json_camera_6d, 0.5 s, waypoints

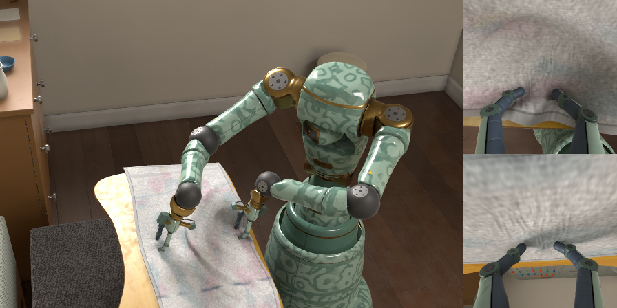R -192 237 1734, -48 76 44, 27 60 -75, 30, tips 0 -21 96, 0 20 96. L 20 211 1785, -45 76 46, -24 -60 76, 31, tips 0 19 97, 0 -22 96. Camera 1519, 5 -79 -61
{"right": {"position": [-0.192, 0.237, 1.734], "rotation": [0.836, 0.245, 0.491, 0.266, 0.601, -0.754], "gripper": 0.030, "thumb": [0.000, -0.021, 0.096], "index": [0.000, 0.020, 0.096]}, "left": {"position": [0.020, 0.211, 1.785], "rotation": [-0.859, -0.234, -0.455, -0.241, -0.601, 0.762], "gripper": 0.031, "thumb": [0.000, 0.019, 0.097], "index": [0.000, -0.022, 0.096]}}

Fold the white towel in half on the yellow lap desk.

{"right": {"position": [-0.192, 0.239, 1.736], "rotation": [0.838, 0.242, 0.489, 0.266, 0.601, -0.754], "gripper": 0.018, "thumb": [0.000, -0.013, 0.096], "index": [0.000, 0.014, 0.096]}, "left": {"position": [0.019, 0.213, 1.787], "rotation": [-0.860, -0.228, -0.456, -0.241, -0.605, 0.758], "gripper": 0.021, "thumb": [0.000, 0.008, 0.097], "index": [0.000, -0.023, 0.097]}}
